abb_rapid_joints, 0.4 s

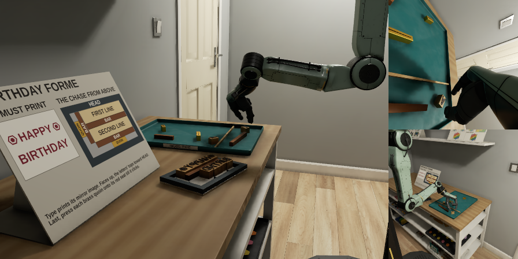R joints -21 -8 107 -46 -87 35, 459 -26 62, -17 -44 -88, 89 -44 4, 20, tips 20 29 148, 20 83 150, 8 52 89, -13 48 79. Torso joints 725. Base. Camera -53 1205 349, 50 -83 -24, -86 -51 0
MoveAbsJ [-20.7,-8.2,107.4,-46.0,-87.4,35.4], vmax, fine, tool0;
g_MoveTo 19.8;
Set_thumb [19.6,28.9,148.1];
Set_index [19.9,83.4,149.9];
Set_middle [8.3,52.2,89.1];
Set_ring [-13.3,48.5,79.2];
Set_torso [725.2];
Set_base [0.0,0.0,0.0];

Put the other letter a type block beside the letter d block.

MoveAbsJ [-20.7,-8.1,102.5,-46.3,-84.3,38.5], vmax, fine, tool0;
g_MoveTo 21.2;
Set_thumb [19.7,27.7,148.1];
Set_index [19.9,84.6,149.9];
Set_middle [8.3,52.1,88.9];
Set_ring [-13.6,48.8,78.8];
Set_base [0.0,-0.1,0.0];
